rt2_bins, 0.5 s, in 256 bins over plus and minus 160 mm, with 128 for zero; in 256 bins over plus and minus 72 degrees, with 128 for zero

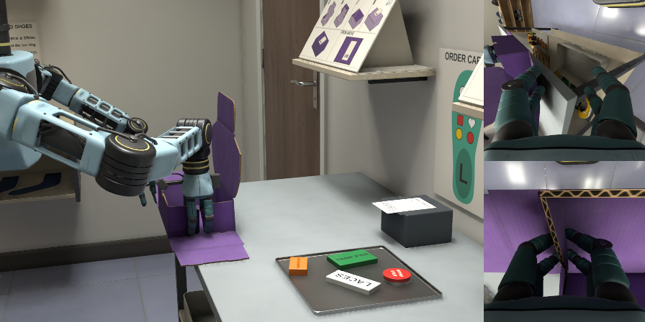R 469 -111 817, 0 0 -100, 2 100 0, 0, tips 18 -7 130, 19 7 130, -19 8 130, -19 -6 130. L 401 281 807, 10 -79 -60, -7 60 -80, 76, tips 19 49 135, 19 -43 136, -19 -42 137, -19 43 136. Base. Camera 241 -1521 1326, 22 94 -24, 97 -24 -3

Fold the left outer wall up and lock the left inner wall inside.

0 128 128 128 128 128 128 255 128 128 128 128 128 128 128 128 128 128 128 128 140 103 164 142 130 122 46 128 136 125 128 111 124 128 104 121 128 146 124 128 128 128
